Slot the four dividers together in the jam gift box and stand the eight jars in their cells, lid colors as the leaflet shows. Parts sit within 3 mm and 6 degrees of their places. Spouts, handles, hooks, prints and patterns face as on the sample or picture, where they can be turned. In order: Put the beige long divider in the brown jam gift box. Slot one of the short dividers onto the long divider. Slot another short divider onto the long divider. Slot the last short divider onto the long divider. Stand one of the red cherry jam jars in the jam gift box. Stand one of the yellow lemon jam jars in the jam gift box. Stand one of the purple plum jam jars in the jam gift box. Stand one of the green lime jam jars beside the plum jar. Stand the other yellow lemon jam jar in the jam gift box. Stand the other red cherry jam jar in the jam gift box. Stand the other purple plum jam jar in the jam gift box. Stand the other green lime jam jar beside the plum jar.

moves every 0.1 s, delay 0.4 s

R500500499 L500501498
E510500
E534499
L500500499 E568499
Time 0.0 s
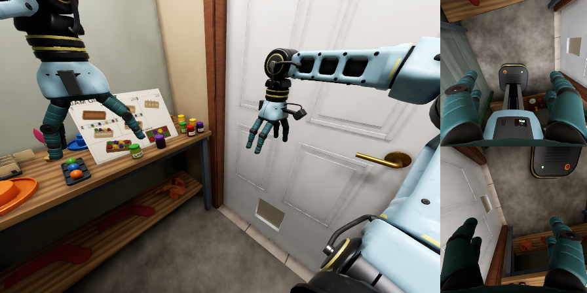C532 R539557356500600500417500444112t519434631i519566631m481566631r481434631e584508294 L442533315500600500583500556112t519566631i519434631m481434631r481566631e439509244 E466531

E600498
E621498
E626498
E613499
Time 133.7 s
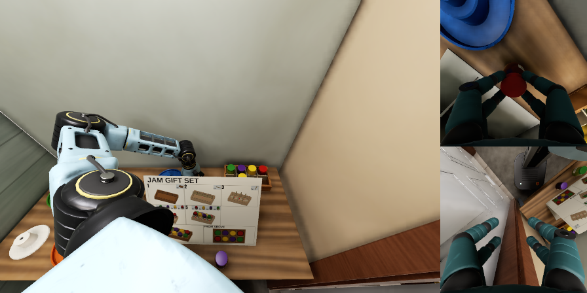C546 R579552234500600500423500564045t519469631i519530631m481530631r481470631e582506158 L467660349500600500572500570024t519520631i519479631m481480631r481520631e413560321 E540545

L500488500
L500473500
L500456500
L501445499500502500500
L506444500500508500500
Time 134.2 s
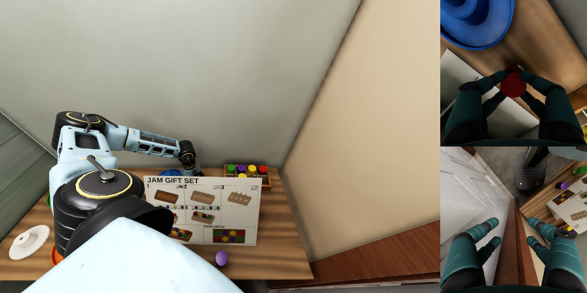C546 R579552234500600500423500564045t519469631i519530631m481530631r481470631e582506158 L467660349500600500572500570021t519518631i519481631m481481631r481518631e412560321 E540545

L512448501500516501500
L520459502500528501500
L527471503499538501500
L532483504499545500500
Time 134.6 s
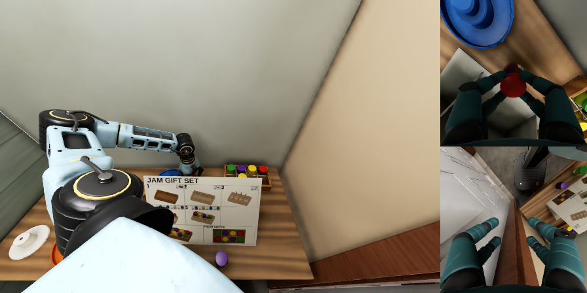C546 R579552234500600500423500564045t519469631i519530631m481530631r481470631e582506158 L468646349500600500572500569021t519518631i519481631m481481631r481518631e408555316 E540545

L534491504499549500500
L535497504500550500500
L535499504500551499500e524508521
L535500504500551499500e526506520
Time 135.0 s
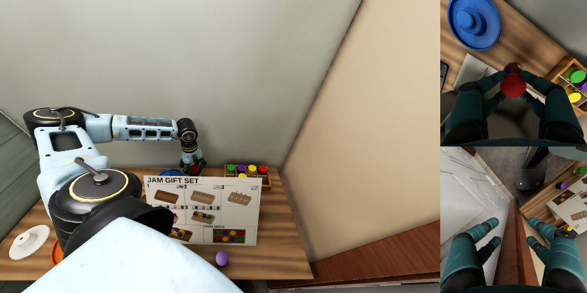C546 R579552234500600500423500564045t519469631i519530631m481530631r481470631e582506158 L474633350499600500590501543021t519518631i519481631m481481631r481518631e410555319 E540545

L535500504500551499500
L535500504500550500500
L535500504500550500500
L535500504500551500500
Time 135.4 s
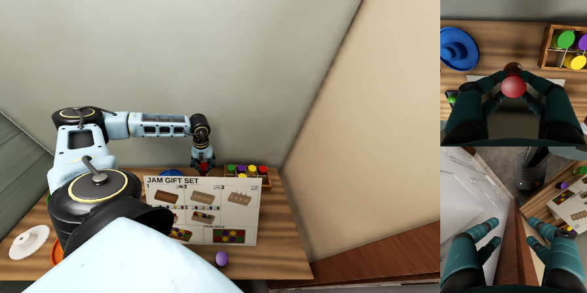C546 R579552234500600500423500564045t519469631i519530631m481530631r481470631e582506158 L486631351499600499599501487021t519518631i519481631m481481631r481518631e418558326 E540545

L535501504500551499500
L535502504500551499500
L534505504500550499500
L531510504500546499500
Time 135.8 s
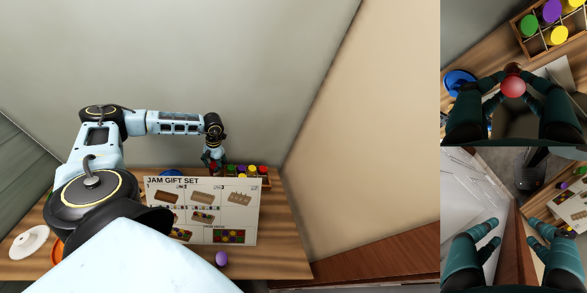C546 R579552234500600500423500564045t519469631i519530631m481530631r481470631e581506158 L497631353499600499576500435021t519518631i519481631m481481631r481518631e428561332 E540545

L527515503501540499500
L519518502501529499500
L511518500501518500500
L505514500
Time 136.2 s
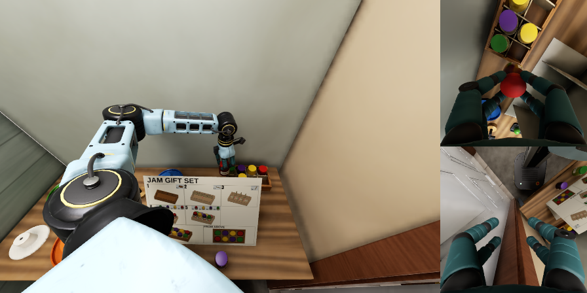C546 R579552234500600500423500564045t519469631i519530631m481530631r481470631e581506158 L508632355499600499529500404021t519518631i519481631m481481631r481518631e438563336 E540545

hold
L500504499
L499502499500500499500
L499501499e500495501
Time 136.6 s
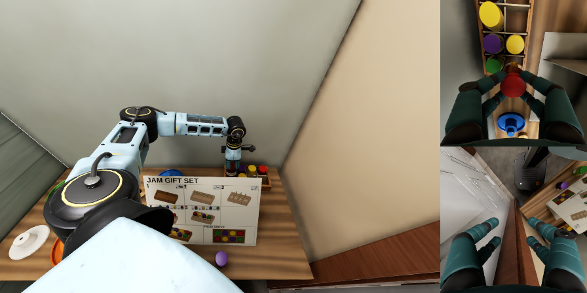C546 R579552234500600500423500564045t519469631i519530631m481530631r481470631e581506158 L515638355499600500497500400021t519518631i519481631m481481631r481518631e443566337 E540545

Le501496501
hold
hold
L499506498
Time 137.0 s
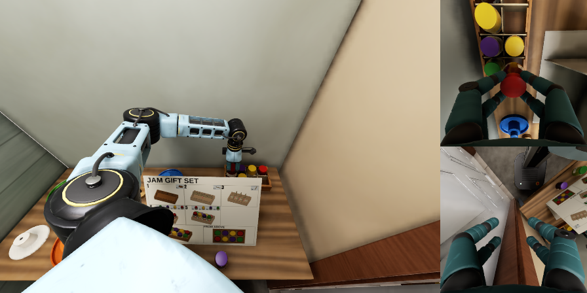C546 R579552234500600500423500564045t519469631i519530631m481530631r481470631e581506158 L515639356499600500496500400021t519518631i519481631m481481631r481518631e443566337 E540545

L498513497500501499500
L498519497t499488496i501519493m501520492r501482493
L498522498
L499520499i501519492m501520492r501482492
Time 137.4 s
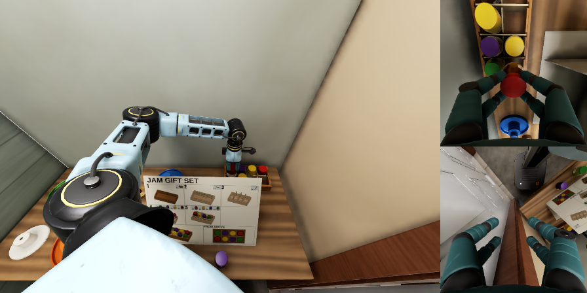C546 R579552234500600500423500564045t519469631i519530631m481530631r481470631e581506158 L515639356500600500496500400021t519518631i519481631m481481631r481518631e444565337 E540545

L499518499i501519492m501520492r501482492
L500518499i501519492m501520492r501482492
L499519499i501519493m501520492r501483493
L499522499i501519493m501520492r501483493
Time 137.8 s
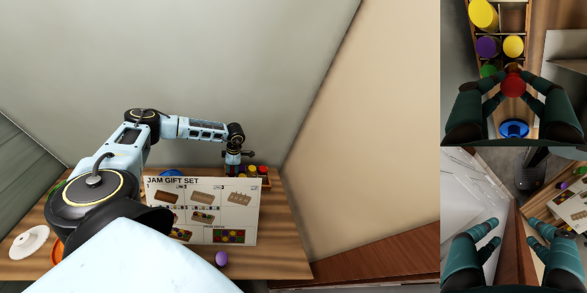C546 R579552234500600500423500564045t519469631i519530631m481530631r481470631e581506158 L515645355500600500495500400021t519518631i519481631m481481631r481518631e444568337 E540545

L499522499i501519492m501520492r501483492
L499521499i501519492m501520492r501483492
L500516499i501519492m501520492r501482492
L500510499i501519492m501520492r501483493
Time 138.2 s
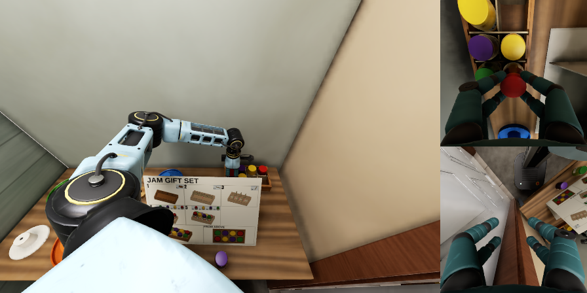C546 R579552234500600500423500564045t519469631i519530631m481530631r481470631e581506158 L515652355500600500495500400021t519518631i519481631m481481631r481518631e446570336 E540545

Li501519492m501520492r501483493
Li501519492m501520492r501483493
Li501519492m501520492r501483493
Li501519492m501520492r501483493
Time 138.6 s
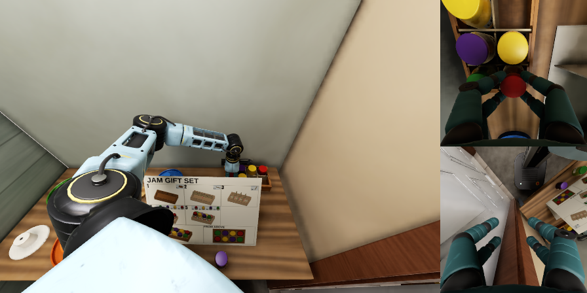C546 R579552234500600500423500564045t519469631i519530631m481530631r481470631e581506158 L515658355500600500495500400021t519518631i519481631m481481631r481518630e447572336 E540545

Li501519492m501520492r501483493
Lt500494498i501510497m501510497r501491497
Lt500499500i500499500m500499500r500499500
Lt500502500i500498500m500498500r500502500
Lt500504500i500496500m500496500r500504500
Lt500505500i500496500m500496500r500504500
hold
Lt500503500
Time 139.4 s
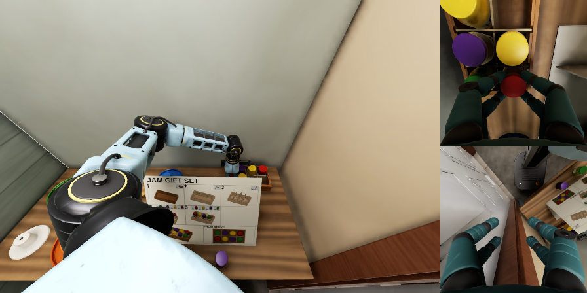C546 R579552234500600500423500564045t519469631i519530631m481530631r481470631e581506158 L515658355501600500495500400024t519519631i519479631m481479631r481519631e447572336 E540545

Lr500502500
hold
L499499500
L499496500
L500491499r500501500
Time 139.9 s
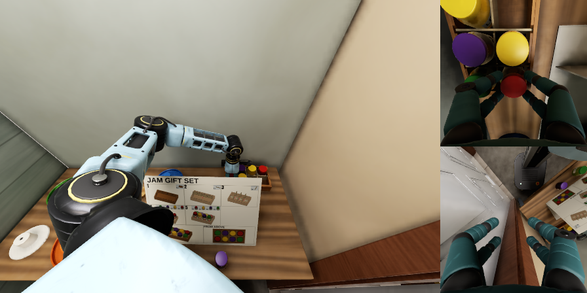C546 R579552234500600500423500564045t519469631i519530631m481530631r481470631e581506158 L515659355501600500495500400033t519524631i519475631m481476631r481523631e447572336 E540545

L500482499t499512500i500488500m500488500r500512500
L500473499t499513500i500487500m500486500r500514500
L500459499m500488500r500512500
L500445499t500505500
L500433499
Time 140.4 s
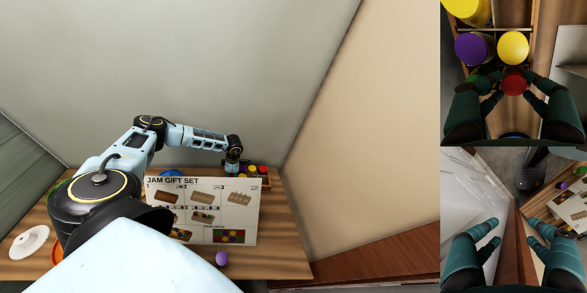C546 R579552234500600500423500564045t519469631i519530631m481530631r481470631e581506158 L515657355501600500495500400034t519525631i519475631m481475631r481525631e446571336 E540545

L499425499
L499421499
L500419499
L500421499e499474502
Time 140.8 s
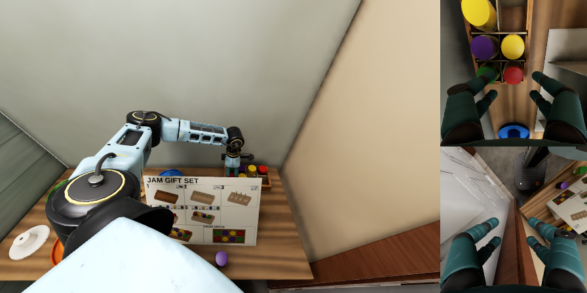C546 R579552234500600500423500564045t519469631i519530631m481530631r481470631e581506158 L515643355501600500495500400058t518537631i519463631m481463631r481537631e442566337 E540545

L500424499e501475502
L499434499e503478501
L499447499
L500464499
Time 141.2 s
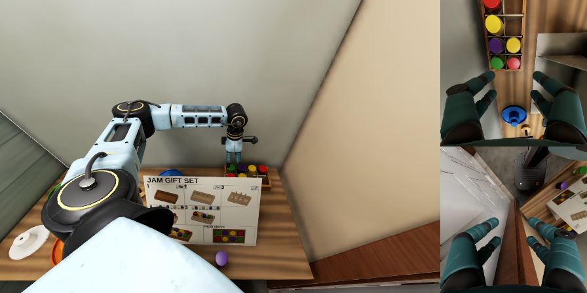C546 R579552234500600500423500564045t519469631i519530631m481530631r481470631e581506158 L515617355501600500495500400059t518538631i519462631m481462631r481538631e440558337 E540545

L500481499
hold
hold
hold
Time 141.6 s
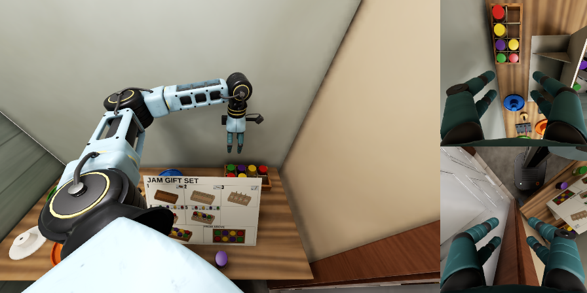C546 R579552234500600500423500564045t519469631i519530631m481530631r481470631e581506158 L515596355501600500495500400059t518538631i519462631m481462631r481538631e441552337 E540545

hold
B499501503
B495502511
B489504523
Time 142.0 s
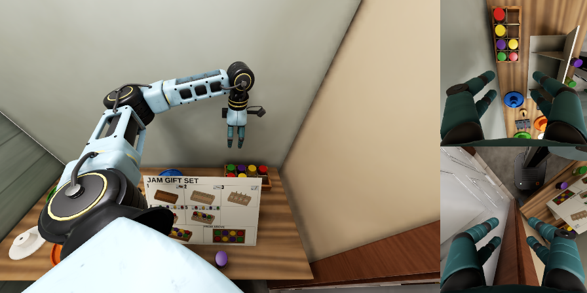C546 R579552234500600500423500564045t519469631i519530631m481530631r481470631e581506158 L515592355501600500495500400059t518538631i519462631m481462631r481538631e441551337 E540545

B484506536
B479507547
L497500499 B474509556
B470510565
B467511571
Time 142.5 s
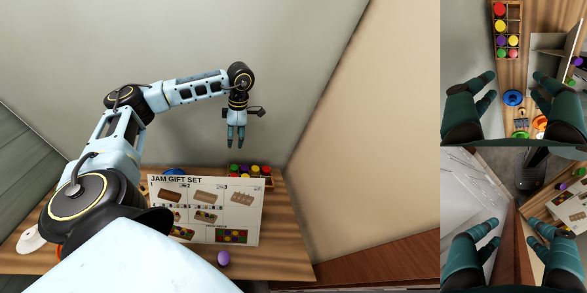C546 R579552234500600500423500564045t519469631i519530631m481530631r481470631e580506158 L514593355500600500495500400059t518538631i519462631m481462631r481538631e437551336 E540545

B465511576
B464511578
B464511578
B465511576
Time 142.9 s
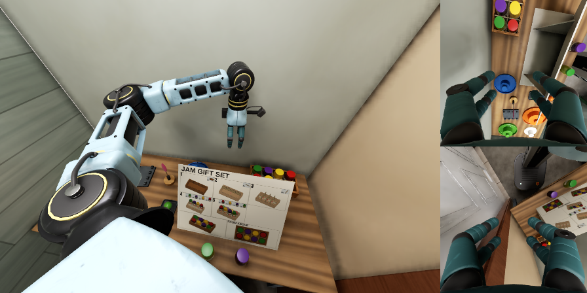C546 R579552234500600500423500564045t519469631i519530631m481530631r481470631e581506159 L515592355500600500495500400059t518538631i519462631m481462631r481538631e436551335 E540545

B467510573
B470510568
B473509560
B477508550
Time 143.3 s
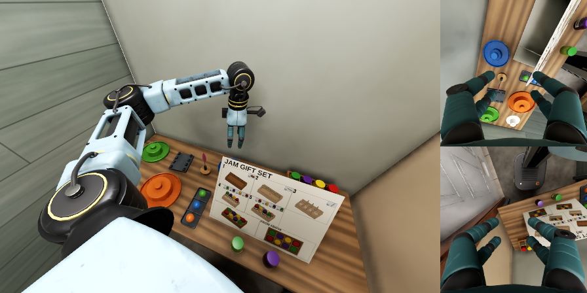C546 R579552234500600500423500564045t519469631i519530631m481530631r481470631e582506159 L515592355501600500495500400059t518538631i519462631m481462631r481538631e436551335 E540545

B482506539
B487505528
B493503516
hold
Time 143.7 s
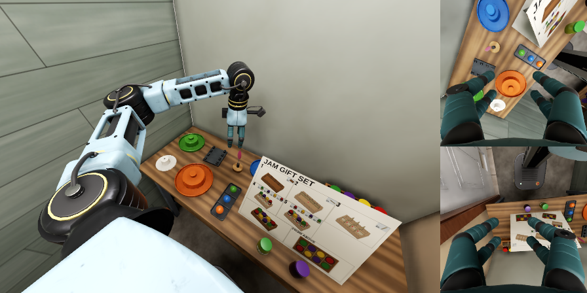C546 R579552234500600500423500564045t519469631i519530631m481530631r481470631e582506159 L515592355501600500495500400059t518538631i519462631m481462631r481538631e439551336 E540545

hold
hold
hold
hold
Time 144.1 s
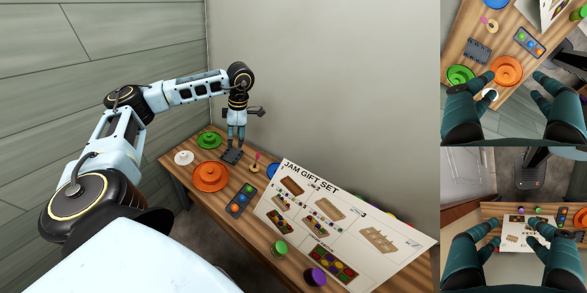C546 R579552234500600500423500564045t519469631i519530631m481530631r481470631e582506158 L515592355501600500495500400059t518538631i519462631m481462631r481538631e442551338 E540545

E499500
E486501
E460503
E426506
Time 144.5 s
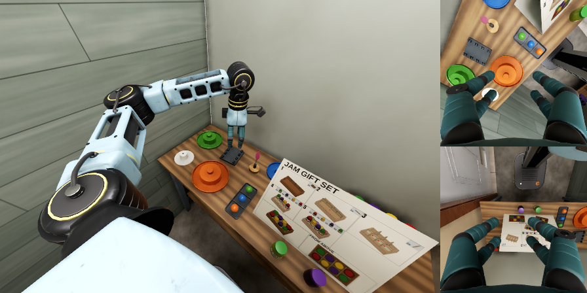C546 R579552234500600500423500564045t519469631i519530631m481530631r481470631e581506158 L515592355500600500495500400059t518538631i519462631m481462631r481538631e441551337 E540545

E394509
E369511
E357512
E358511
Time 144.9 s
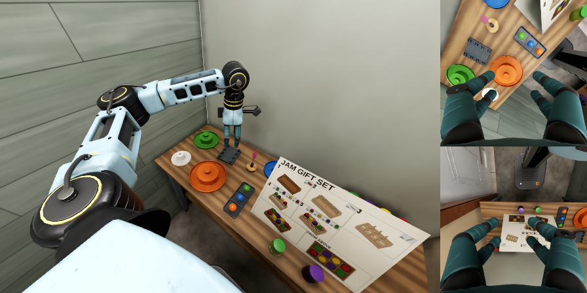C546 R578552241500600500418500557045t519469631i519530631m481530631r481470631e587505165 L504592356501600500504500400059t518538631i519462631m481462631r481538631e432551332 E535545

E372510
E398508
E434506
hold
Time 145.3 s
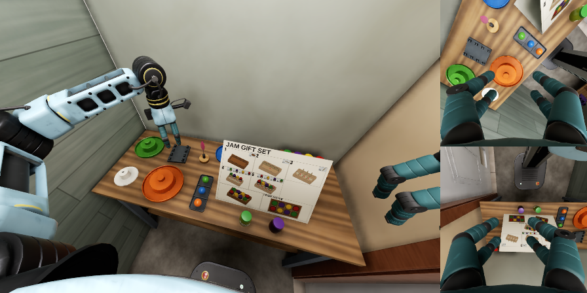C549 R562551279500600500400500506045t519469631i519530631m481530631r481470631e609505220 L438591339501600500555500416059t518538631i519462631m481462631r481538631e389550282 E504548

hold
hold
hold
hold
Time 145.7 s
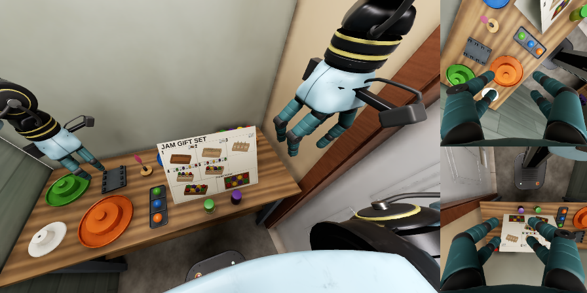C551 R537550300500600500406500465045t519469631i519530631m481530631r481470631e604504265 L400591304500600500584500446059t518538631i519462631m481462631r481538631e378549232 E480550

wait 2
R501501501
R505503506500500502500
R510506514501500504500
R517511524501499506500
R523518535502498507500
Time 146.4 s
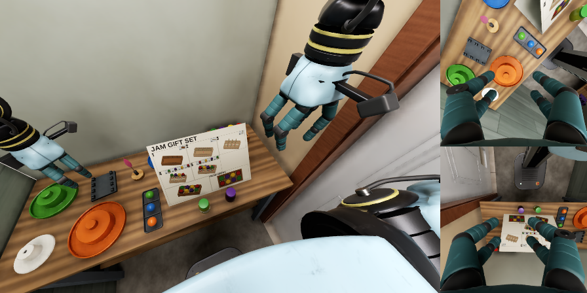C551 R535550301500600500407500462045t519469631i519530631m481530631r481470631e603504267 L398591302500600500586500448059t518538631i519462631m481462631r481538631e378549229 E478550

R528529543501497508500
R530542547501495509500
R528558548500492508500e524558524
R522574545500488506500e519565529
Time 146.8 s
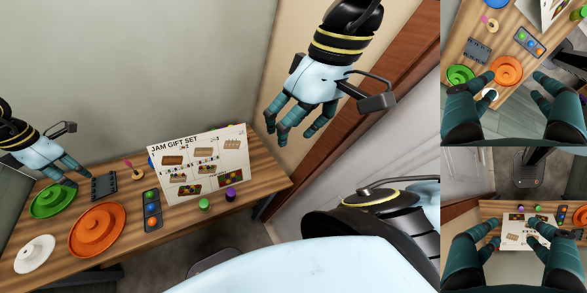C551 R538552307496600500408496462045t519469631i519530631m481530631r481470631e608510270 L398591302500600500586500448059t518538631i519462631m481462631r481538631e378549229 E478550

R511589539499483504500e511571535
R497601529499477502500e502576540
R480608517499471499500e492578542
R465609504501465497500e481574543
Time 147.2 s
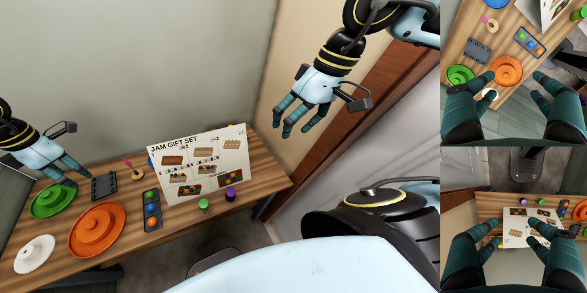C551 R547566322485599499411486456045t519469631i519531631m481530631r481470631e616528278 L398591302500600500585500448059t518538631i519462631m481462631r481538631e378549229 E478550

R453605492503460496500e469569543
R445595482505457495500e463561540
R442584474507455495500e457553537
R443571469508455496500e456544532
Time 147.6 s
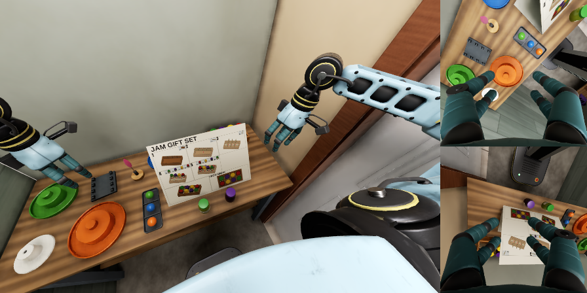C551 R546598332483598492426482436045t519469631i519531631m481531631r481469631e614553291 L398591302500600500586500448059t518538631i519462631m481462631r481538631e378549228 E478550

R449558468509457496500e457535527
R457545470509462497500e461525522
R466534475508469498500e467518517
R475524481506477499500e475513511
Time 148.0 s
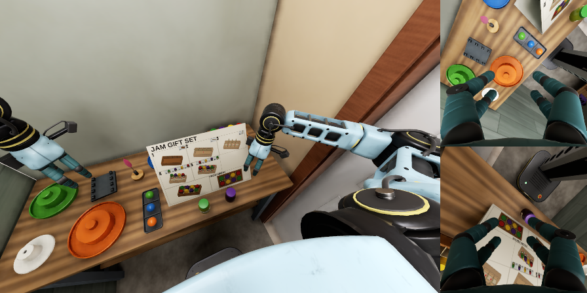C551 R529629327493599490463488408045t519469631i519531631m481531631r481469631e602572303 L398591302500600500586500448059t518538631i519462631m481462631r481538631e378549228 E478550

R485515488504485499500e485508507
R493507493
hold
hold
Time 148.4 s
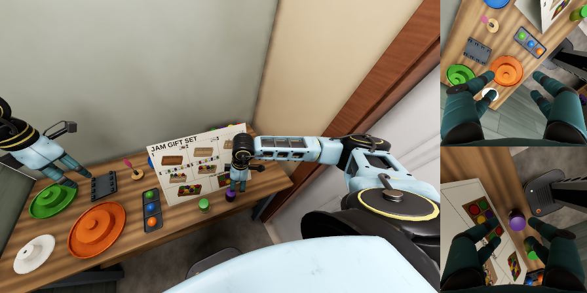C551 R516643318499600497503497400045t519469631i519531631m481531631r481469631e590579310 L398590302500600500586500448059t518538631i519462631m481462631r481538631e378549229 E478550

hold
hold
hold
hold
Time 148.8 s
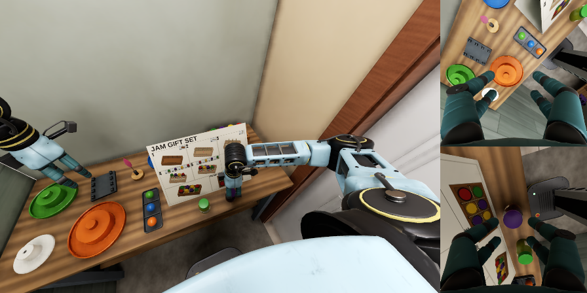C551 R513646316500600500513500401045t519469631i519531631m481531631r481469631e588580311 L398590302500600500586500448059t518538631i519462631m481462631r481538631e378549229 E478550

R501501499
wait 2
R501506500
R502510500
R501511499501500500500
R501507499
R500504499
hold
